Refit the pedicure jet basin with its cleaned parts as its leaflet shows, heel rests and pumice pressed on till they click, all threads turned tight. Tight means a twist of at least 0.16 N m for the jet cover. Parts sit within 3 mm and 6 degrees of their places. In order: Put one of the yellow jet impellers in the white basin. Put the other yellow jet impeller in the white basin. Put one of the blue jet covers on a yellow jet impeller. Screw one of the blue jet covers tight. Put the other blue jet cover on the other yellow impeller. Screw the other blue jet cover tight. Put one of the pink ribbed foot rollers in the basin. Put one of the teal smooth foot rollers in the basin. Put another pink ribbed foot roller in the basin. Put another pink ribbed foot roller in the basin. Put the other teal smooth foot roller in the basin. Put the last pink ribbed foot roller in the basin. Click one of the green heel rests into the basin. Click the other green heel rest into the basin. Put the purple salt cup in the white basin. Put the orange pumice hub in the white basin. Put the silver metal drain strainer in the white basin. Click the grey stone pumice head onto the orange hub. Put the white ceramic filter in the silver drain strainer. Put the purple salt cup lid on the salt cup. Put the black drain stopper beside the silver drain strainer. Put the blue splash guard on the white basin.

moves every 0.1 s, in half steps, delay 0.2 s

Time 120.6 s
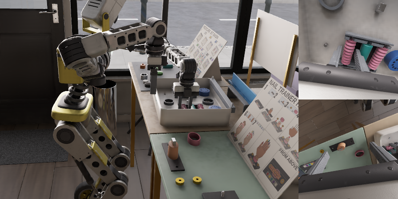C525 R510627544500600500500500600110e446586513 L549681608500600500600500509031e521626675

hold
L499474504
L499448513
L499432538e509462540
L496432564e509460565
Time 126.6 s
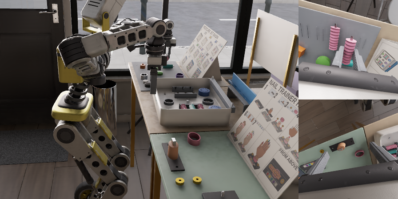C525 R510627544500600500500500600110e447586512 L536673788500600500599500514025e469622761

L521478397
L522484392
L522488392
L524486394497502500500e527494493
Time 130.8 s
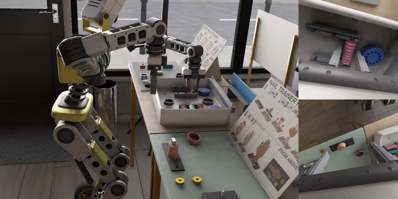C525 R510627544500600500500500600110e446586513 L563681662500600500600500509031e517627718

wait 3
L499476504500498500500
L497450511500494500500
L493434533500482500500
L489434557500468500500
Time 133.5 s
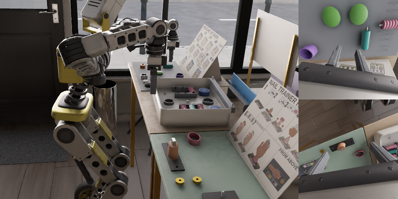C525 R510627544500600500500500600110e447586512 L540671765500600499508500600038e468623761

L494512528501478499500
hold
hold
hold
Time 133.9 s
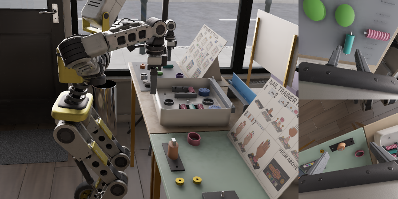C525 R510627544500600500500500600110e447586512 L538675775500600500488500599038e467623762

L499536499e500498503
L499568499
L500558500
L499534499
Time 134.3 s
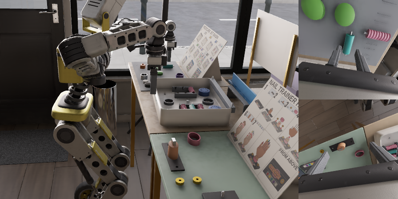C525 R510627544500600500500500600110e447586512 L538680775500600500488500599038e467623762

L499514499
L500504500
hold
L500500500500500500479
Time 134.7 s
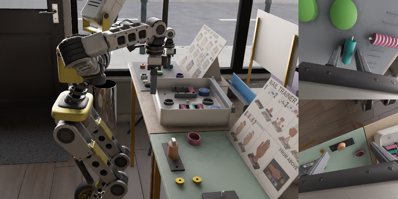C525 R510627544500600500500500600110e447586512 L538687775500600500488500599038e467624762

hold
hold
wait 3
L501478487500506500490
L504456470500512500500
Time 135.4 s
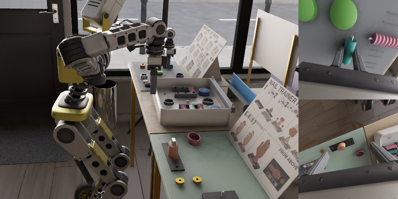C525 R510627544500600500500500600110e447586512 L538687774500600500488500599025e467624762

L508448443500522500500
L511450421499532501500
L513458405499536501500
L514464398500536500500
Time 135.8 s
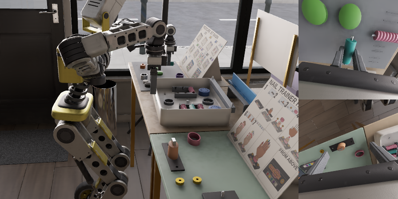C525 R510627544500600500500500600110e447586512 L539678765501600500501500600024e467623762

L514470395500536500500
L514472395499536501500e537494489
L514474395499536501500e544492484
L514476395500538500500e548494480
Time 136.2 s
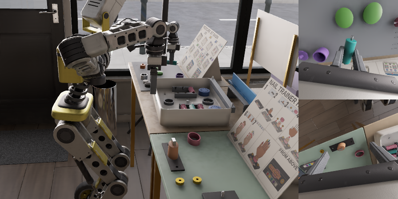C525 R510627544500600500500500600110e447586512 L543670743500600500529500596024e474622760

L512476394500538500500e554496474
L514476392499536501500e558496470
L514476395499536501500e559494463
L514476395500536500500e562492457
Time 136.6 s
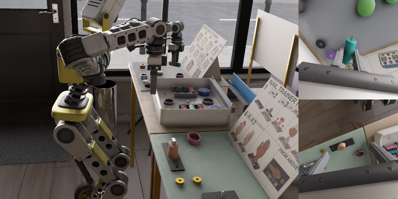C525 R510627544500600500500500600110e446586512 L546665720500600500555500584024e486621754

L514476395500536500500e562490452
L514476392499536499500e562490446
L512482394499536499500e561490439
L512490394500536500500e559490432
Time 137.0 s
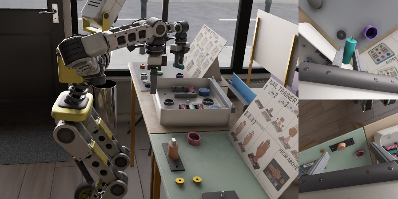C525 R510627544500600500500500600110e447586512 L549659696500600500576500565024e500619743

L514506395500536500500e555496428
L514524398500536500500
L511550418497536500500
L508572438499536499500
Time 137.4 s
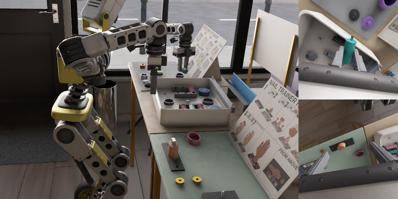C525 R510627544500600500500500600110e446587513 L552659673500600501591500542024e512618728

L504574465499536499500
L503560486500534500500
L501534499500520500500
L500512500
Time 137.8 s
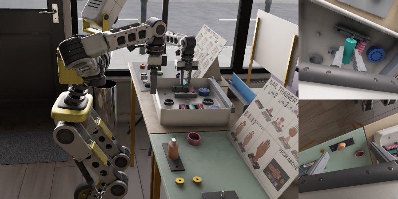C525 R510627544500600500500500600110e446587513 L554673661500600500599500515024e515625722

hold
L499500501500500500500
hold
L500504500
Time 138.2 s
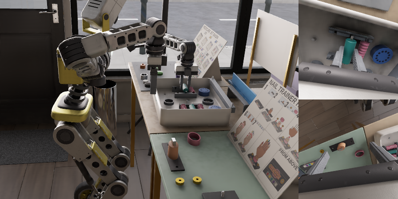C525 R510627544500600500500500600110e446587513 L554676661500600500600500509024e515626722

L500510500
L500520500
L500524500
L500518500
hold
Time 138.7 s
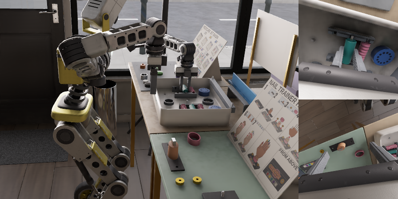C525 R510627544500600500500500600110e446587513 L554679661500600500600500510024e515628722

hold
L499500501500500500510
L499500501500500500506
L500500500
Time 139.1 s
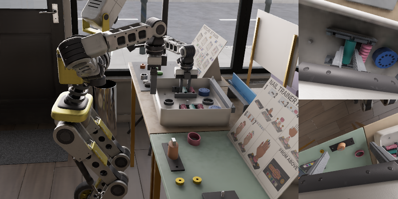C525 R510627544500600500500500600110e446587513 L554681661500600500600500510027e515628722

hold
hold
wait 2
L499476504
L497450511
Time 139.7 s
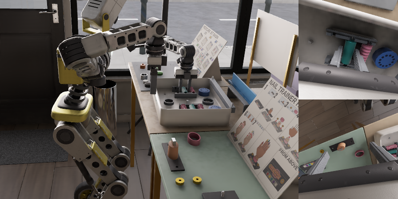C525 R510627544500600500500500600110e446587513 L553681661500600500600500510030e515628722

L493434535
L487432561
L482448583
L479470598500498500500
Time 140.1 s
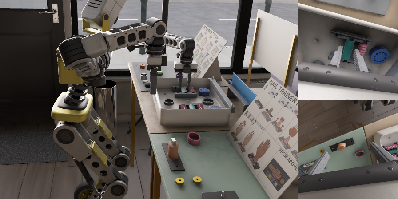C525 R510627544500600500500500600110e446587513 L552670667500600500600500510030e512623728

L478488605e439492572
L476500606e435496571
L476506606501498501500e432500562
L476510606
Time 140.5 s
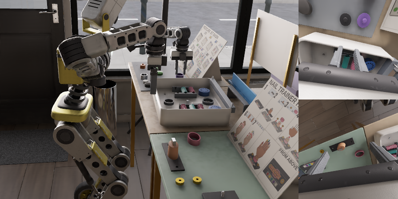C525 R510627544500600500500500600110e446587513 L547664688501600500599499510030e499621744

L479512606
L479512606500500500508
L478512605500498500500
L476510606
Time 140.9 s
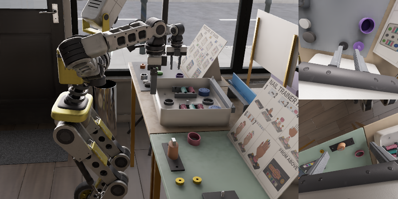C525 R510627544500600500500500600110e446587513 L542666712500600500599500511033e483622756

L476512606
L479512606501498501500
L479512606
L478512605
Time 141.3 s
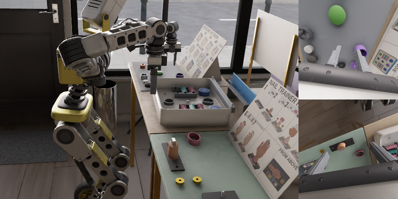C525 R510627544500600500500500600110e446587513 L537669735500600500599500512038e468623761

L476510606
L476510606500498500500
L478512605
L478512605
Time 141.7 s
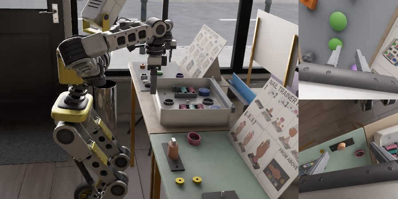C525 R510627544500600500500500600110e446587513 L532671759500600500599500513038e459622763

L479510603
L480510599501498499500
L483510582
L487508561
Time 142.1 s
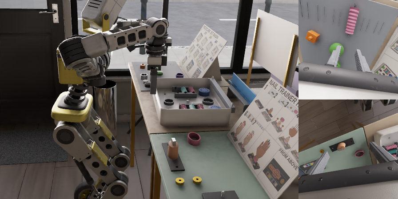C525 R510627544500600500500500600110e446587513 L527673782500600499599500514038e457622764

L493504533
hold
hold
hold
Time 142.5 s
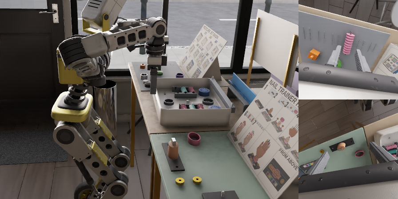C525 R510627544500600500500500600110e446587513 L524675793500600499599500514038e458623764

L500536500
L500568500
L500560500
L501532499
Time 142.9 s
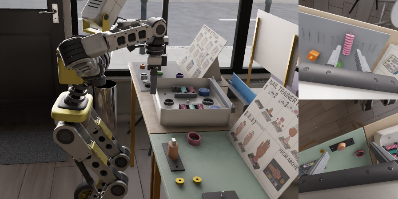C525 R510627544500600500500500600110e446587513 L524680793500600500599500514038e458624764

L500512500
L500504500
hold
L500500500500500500478
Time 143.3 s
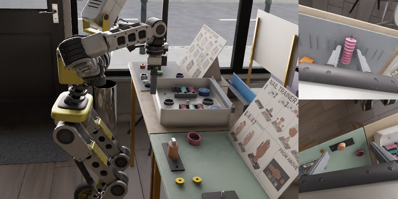C525 R510627544500600500500500600110e446587513 L524687793500600500599500515038e458624763

hold
hold
hold
hold
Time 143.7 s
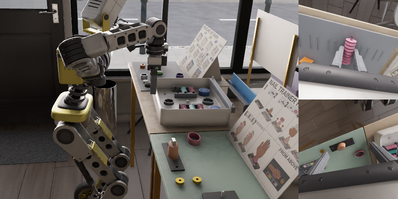C525 R510627544500600500500500600110e446587513 L524687793500600500599500515025e458624763

hold
L501480487
L503460472
L508452446
L511456421
L513466408
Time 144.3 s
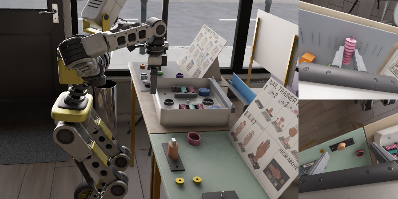C525 R510627544500600500500500600110e446587513 L524681788500600500599500515025e456623764

L514472401499502501500
L515478397
L515482397
L515484397500502500500
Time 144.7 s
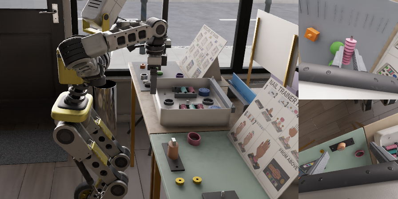C525 R510627544500600500500500600110e446587513 L528674768500600500599500514025e456622764

L515484397
L515484397
L514484398
L514484398e551502489
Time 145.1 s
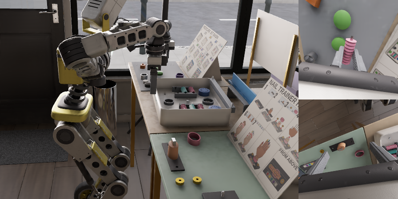C525 R510627544500600500500500600110e446587513 L531670745500600501599500513025e463624763

L515484397499502501500e561500481
L515484397e565502477
L512486397
L514484398
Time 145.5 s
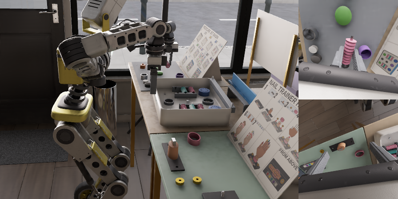C525 R510627544500600500500500600110e446587513 L535666722500600500599500512025e476624759

L515484397499502499500
L515486397
L515484397
Re499500499 L515484397500502500500e571488438
